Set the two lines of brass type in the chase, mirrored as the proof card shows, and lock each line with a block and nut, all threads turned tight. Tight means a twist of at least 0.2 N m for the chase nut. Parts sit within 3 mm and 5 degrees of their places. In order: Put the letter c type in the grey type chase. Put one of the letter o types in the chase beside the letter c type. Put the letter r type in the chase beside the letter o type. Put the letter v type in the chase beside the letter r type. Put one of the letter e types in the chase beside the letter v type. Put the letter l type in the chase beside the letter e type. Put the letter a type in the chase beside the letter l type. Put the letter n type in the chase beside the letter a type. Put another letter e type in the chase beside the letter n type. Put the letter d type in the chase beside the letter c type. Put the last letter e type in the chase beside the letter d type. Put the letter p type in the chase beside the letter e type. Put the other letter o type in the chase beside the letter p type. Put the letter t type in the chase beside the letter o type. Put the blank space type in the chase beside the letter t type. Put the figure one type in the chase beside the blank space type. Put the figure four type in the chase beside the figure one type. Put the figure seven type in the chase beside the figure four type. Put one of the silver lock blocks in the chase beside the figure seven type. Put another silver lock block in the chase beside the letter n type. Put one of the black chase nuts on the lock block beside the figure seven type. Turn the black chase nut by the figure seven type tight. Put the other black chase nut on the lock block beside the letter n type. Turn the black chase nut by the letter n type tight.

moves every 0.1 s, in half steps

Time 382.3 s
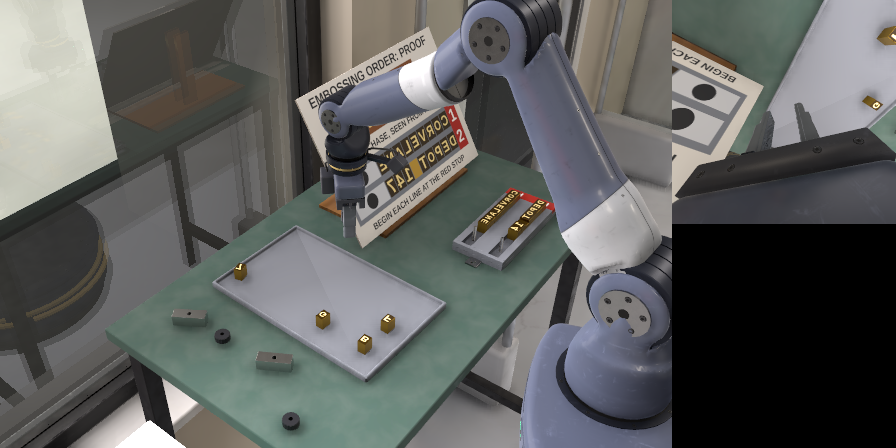C537 R500701508501600503505503400032e551591462

R337502469496550504500
R349504470498546504500
R365510472498542504500
R399530480498532504500
R437548488498520502500
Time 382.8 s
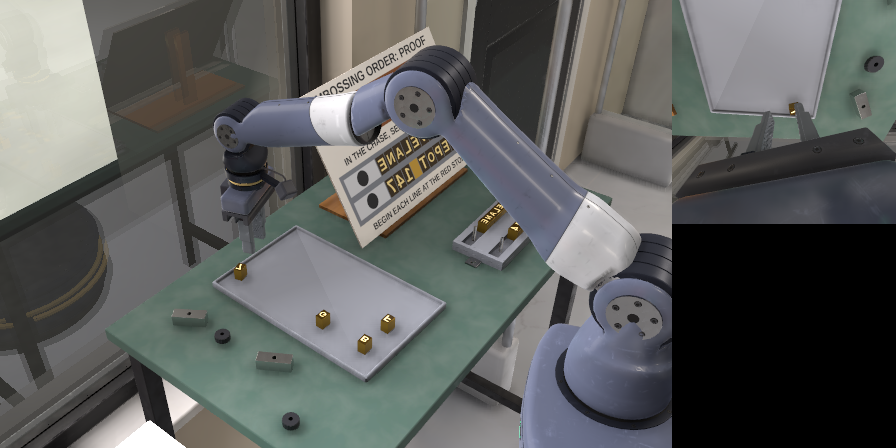C537 R464703500501600501467501406032e530612461

R470544496
R490530499500502502500
R500512500
R502504500
hold
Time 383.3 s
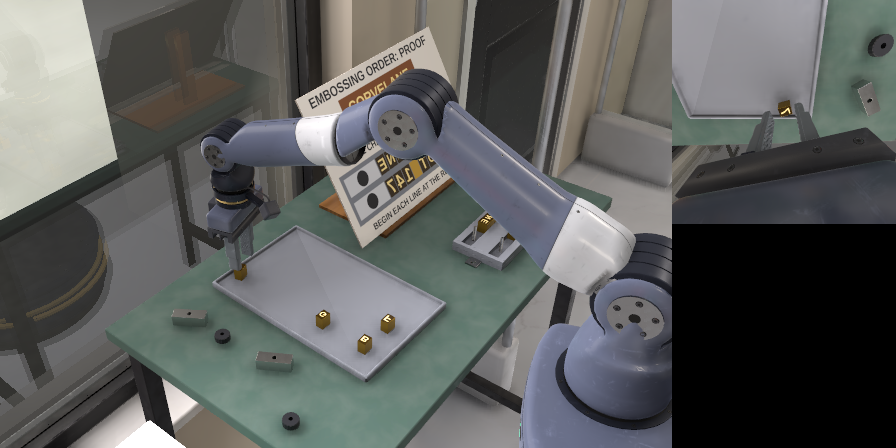C537 R458711499500600500461500408032e526618462

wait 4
R504498500
hold
hold
hold
R502506498500502500500
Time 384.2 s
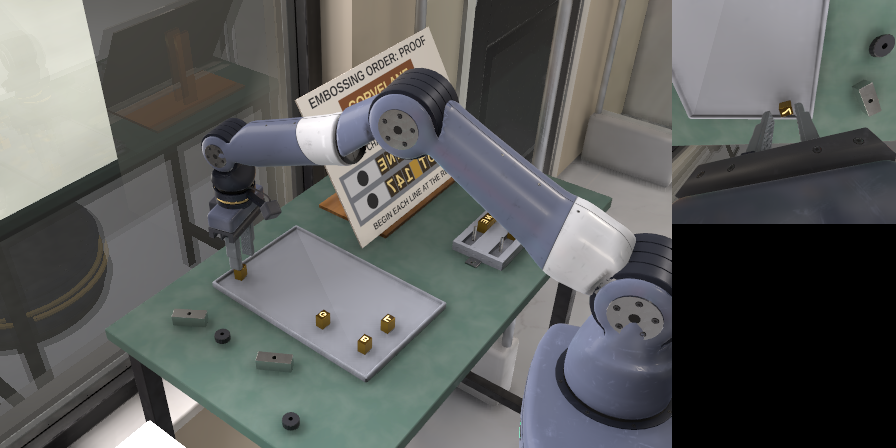C537 R458711499500600500461500408032e526618462

R502516498
R502524498
R502524498
R502518500
R502510500500500500483
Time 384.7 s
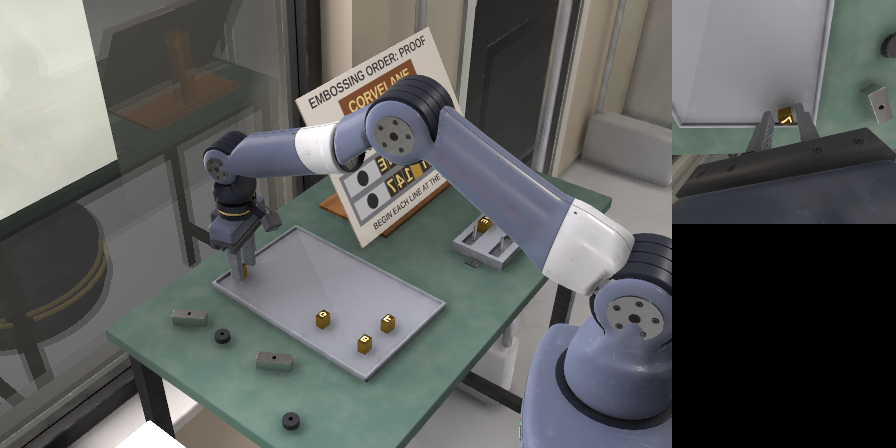C537 R458717499500600500460500408032e525621462

hold
hold
hold
R500496500
R500482500
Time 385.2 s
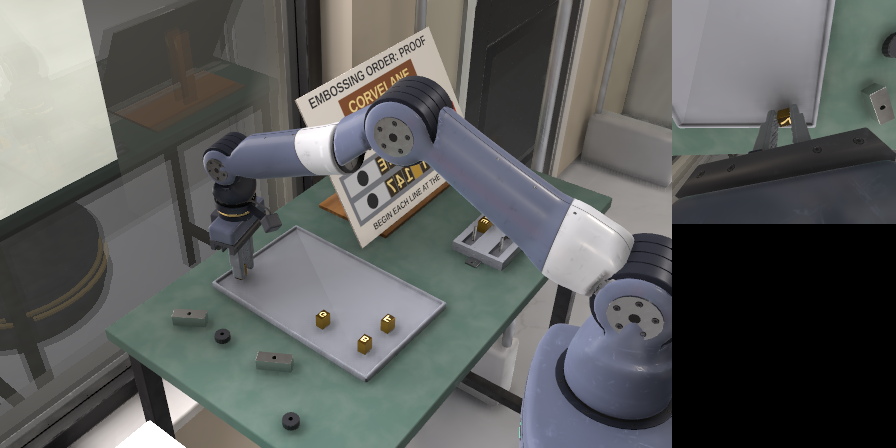C537 R458717499501600500460500408019e525621462

R506466500500502500495
R522448501500508502500
R544440506500518500500
R587456515500536500500
R627484521498554500500
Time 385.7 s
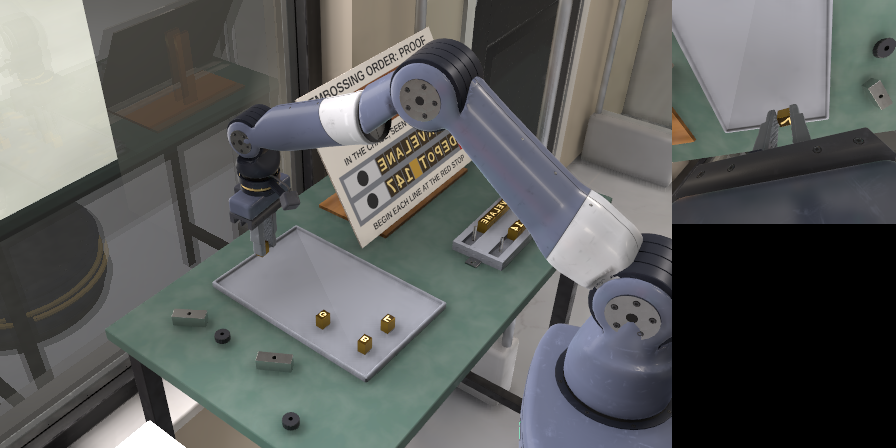C537 R472706501500600500442500419019e533608462

R649496524498564500500
R655498525500566500500
R657498525500566498500
R657498525500568498500
R657498525500568498500
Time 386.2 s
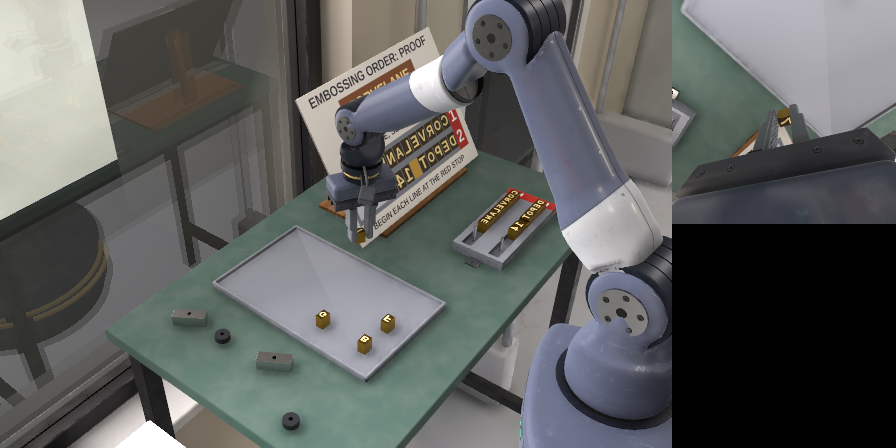C537 R510706508500600500407500463019e555590464

R657498525500568500500
R657500525500568500500
R657500527500566498500
R657498527500566498500
R653498525500566498500
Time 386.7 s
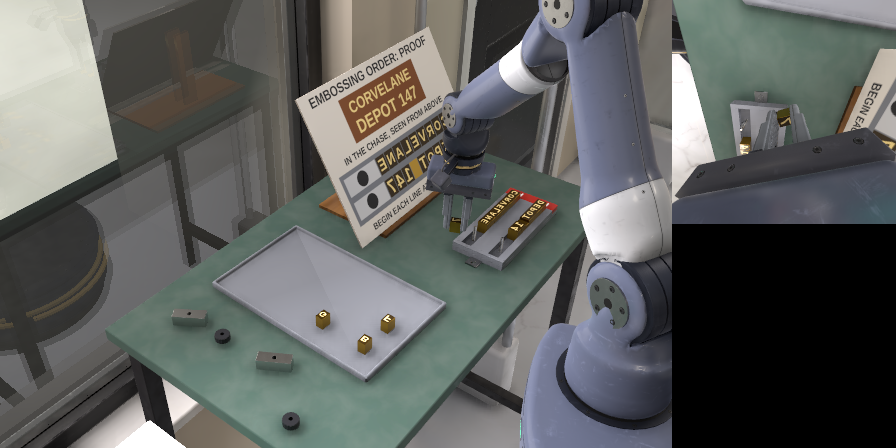C537 R557706515499600500405499533019e577582466

R635500522500558498500
R611504520500548498500
R575516514500532498500
R542528508500516498500
R516528505500506498500
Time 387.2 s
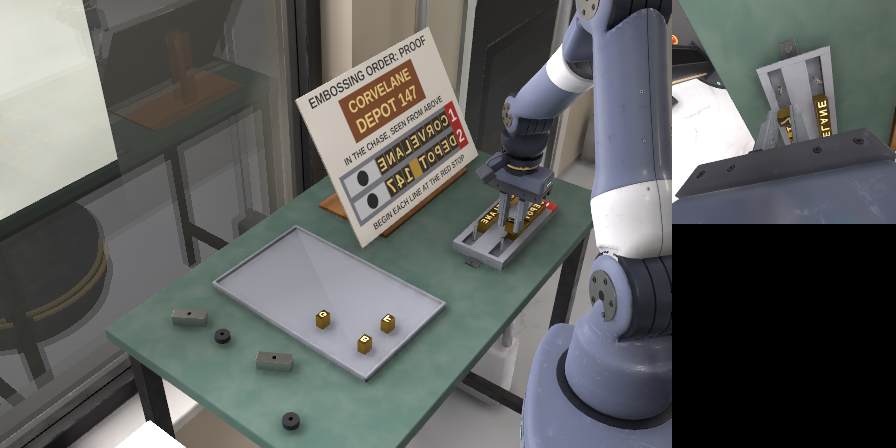C537 R579710519500600500421500561019e588582470

R504522502
R500512500500500500500
hold
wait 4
R498500500
hold
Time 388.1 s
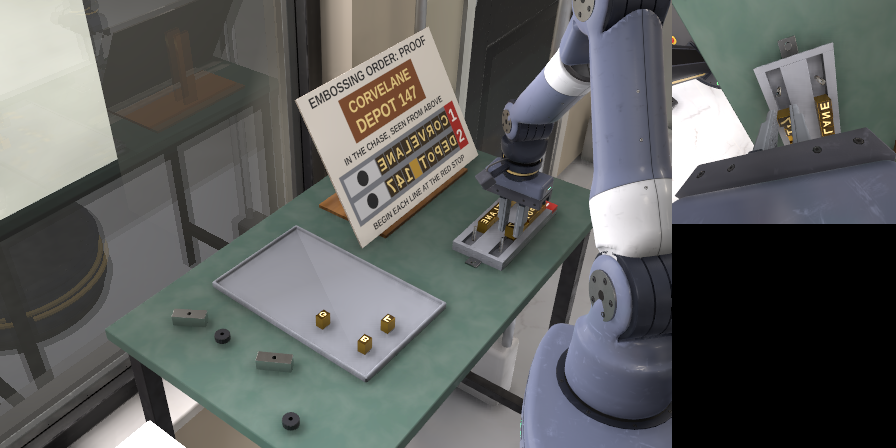C537 R579712519500600500421500562019e588584472

hold
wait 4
R500502498
R500506498
R500508500
R500510500
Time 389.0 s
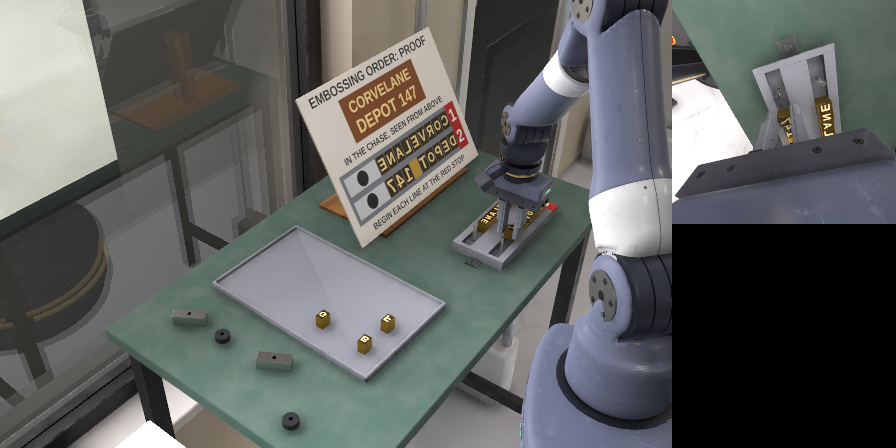C537 R578713519500600500421500562019e588584473

R500510500
R502510500
R502508502
R502506502
R502504502500500500510
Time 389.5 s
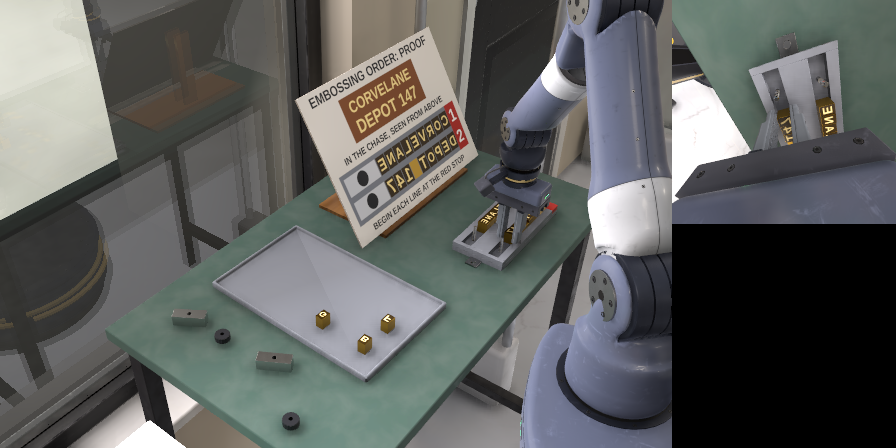C537 R579716520500600500421500562019e587586475

R502500500500500500508
hold
R500500498
hold
hold
hold
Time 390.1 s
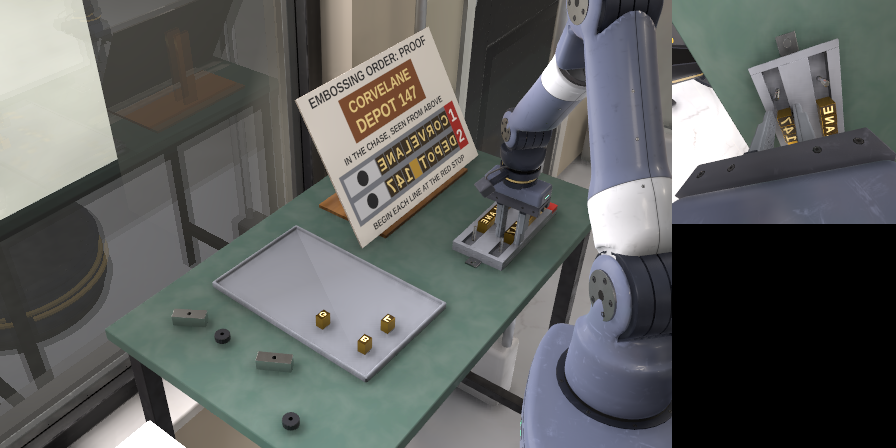C537 R579716520500600500421500562027e587586475

R500486498
R496472496500498500507
R479464485500488500500
R454466467500474500500
R419478443500454500500
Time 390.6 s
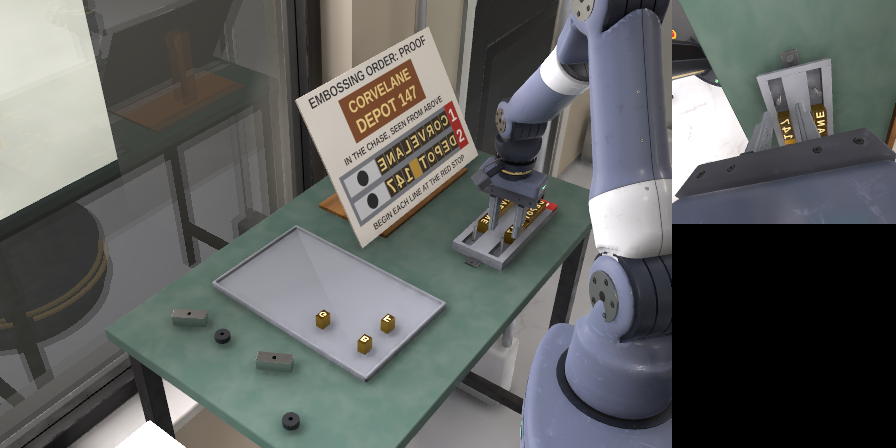C537 R574710517500600500415500553034e586582469

R390492424500436500500
R375498413500428500500
R371500411500426500500
R371500409500424502500
R371500409498424502500
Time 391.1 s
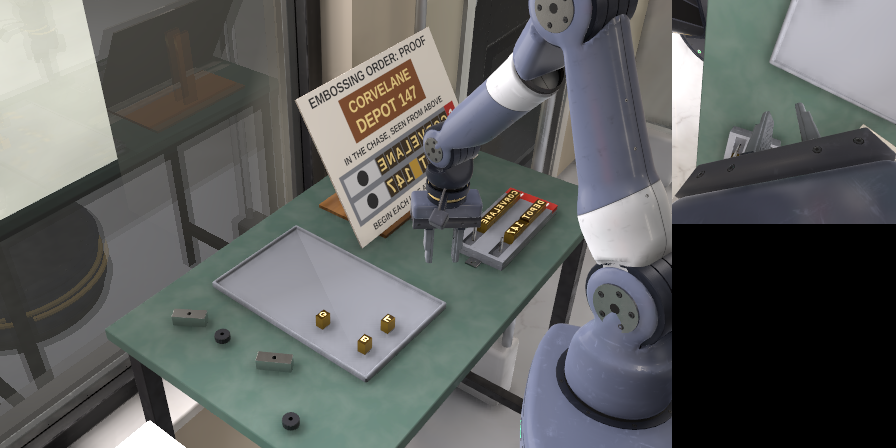C537 R545709496501600501400501497034e570579456

R373500411498426502500
R371500411498426502500
R371500409498426502500
R371500409500426502500
R371500409500426502500
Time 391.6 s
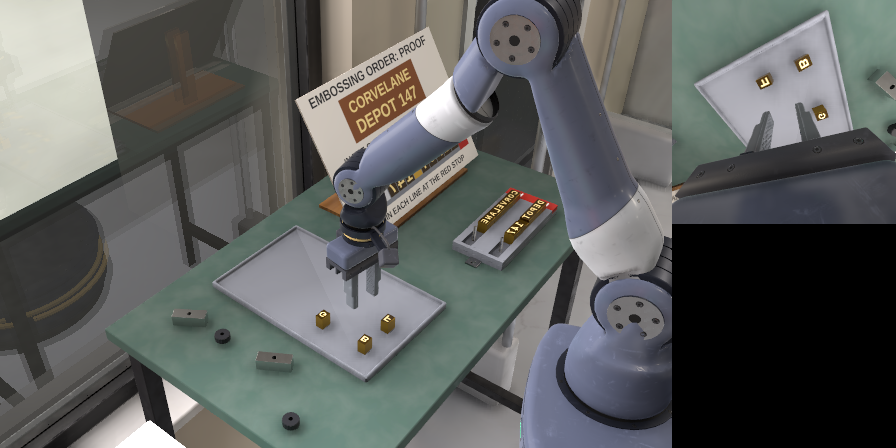C537 R507709469500600501431501428034e553583445

R373500411498426500500
R382500417498432500500
R398502428500440502500
R425510448500454502500
R454518469498472502500
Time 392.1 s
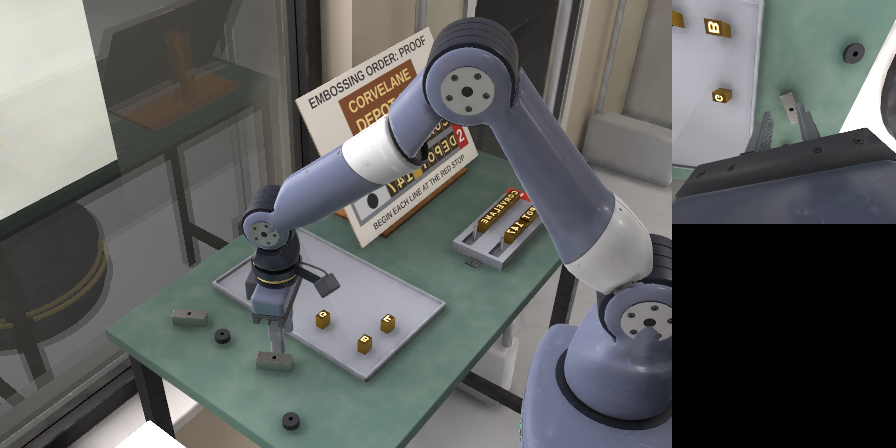C537 R478710448501600501483501401034e537592435

R477520487498486502500
R492518496
hold
R502502500
hold
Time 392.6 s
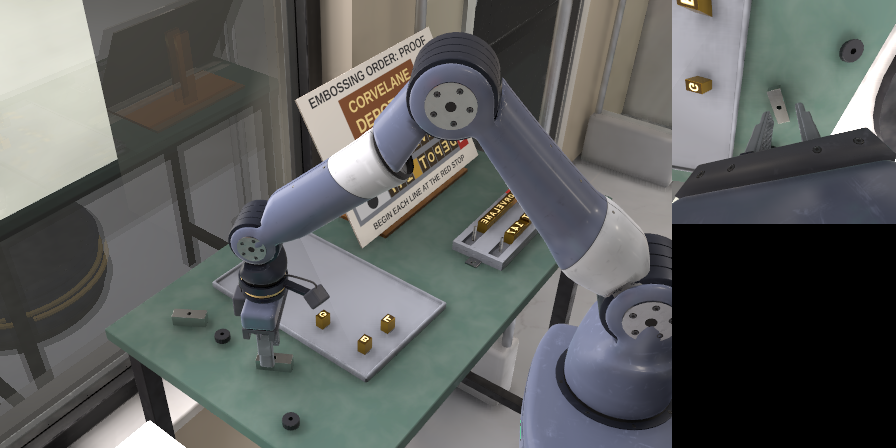C537 R474714446500600500489500401034e534595435

hold
hold
hold
hold
R504498502
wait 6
R506502504500502500500
R510504509500504500500
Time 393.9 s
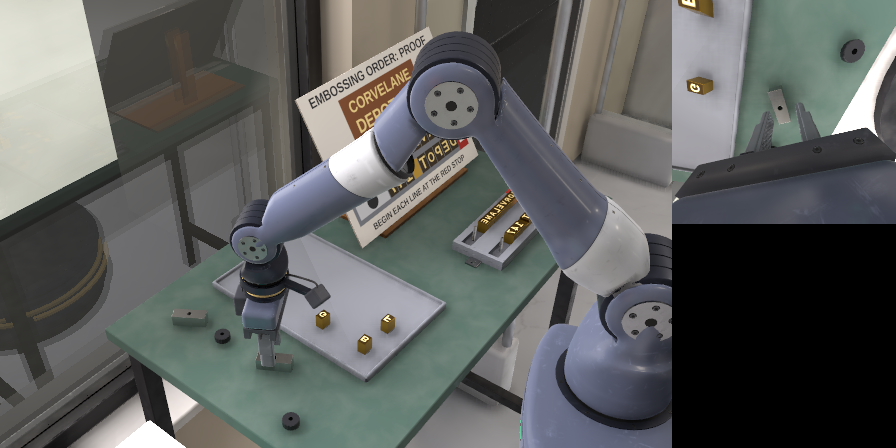C537 R475714446500600500488500401034e534595435

R508508506500504500500
R504512502
R502518502
R502520502
R500514500
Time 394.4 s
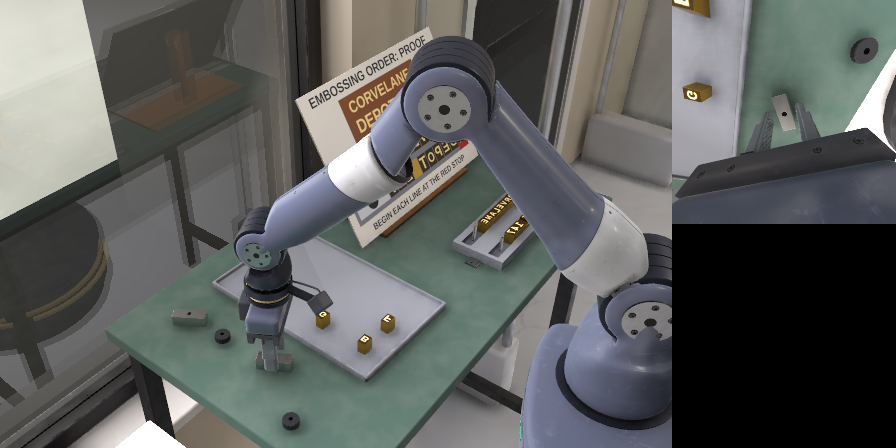C537 R476718447500600500487500401034e532597436

R502506500500500500479
R502502500
R502500500
hold
hold
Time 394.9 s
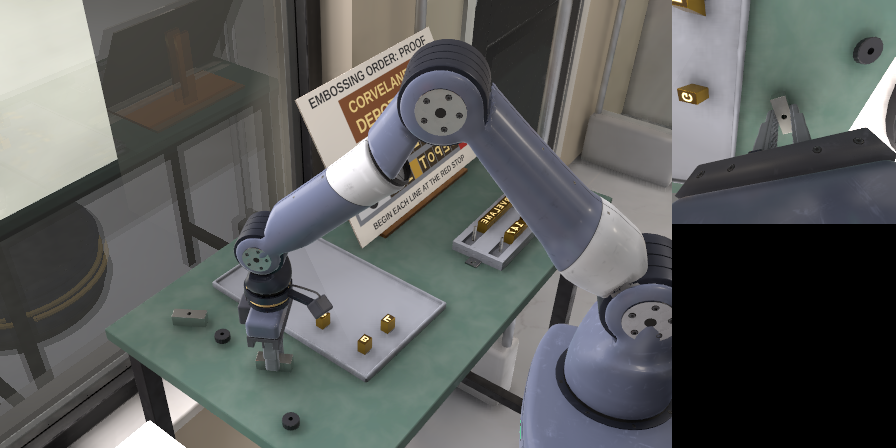C537 R476719447500600500487500401020e532598436

hold
R502496500
R502482500500500500490
R508464504500498500500
R527444518500492500500
R552436535500486500500
